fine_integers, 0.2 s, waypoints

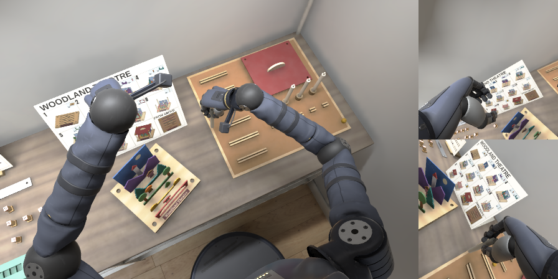R 587 -212 170, 0 0 -100, 90 43 0, 4, tips 15 37 124, 24 55 125, 6 57 125, -10 43 56, -22 41 51. L 610 25 446, 0 0 -100, -100 0 0, 30, tips 15 -24 124, 21 -69 126, 4 -69 125, -12 -70 122, -27 -72 109. Base. Camera 249 27 1083, 28 -19 -94, -56 -83 0
58656,-21170,17018,-16703,-26597,57,396,1511,3697,12399,2409,5450,12529,588,5736,12534,-992,4315,5554,-2199,4145,5069,60991,2501,44630,-22220,22206,15,2965,1506,-2436,12443,2095,-6882,12559,409,-6919,12538,-1244,-7021,12165,-2738,-7227,10926,0,0,0

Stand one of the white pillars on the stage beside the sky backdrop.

59833,-16134,17116,-16711,-26607,17,0,1689,5340,11842,2205,4667,12269,603,4877,12147,-1004,4340,5545,-2135,4145,5148,60970,2483,44635,-22217,22212,12,2923,1518,-2438,12448,2093,-6902,12563,406,-6908,12540,-1247,-7014,12169,-2730,-7211,10925,3,-3,2
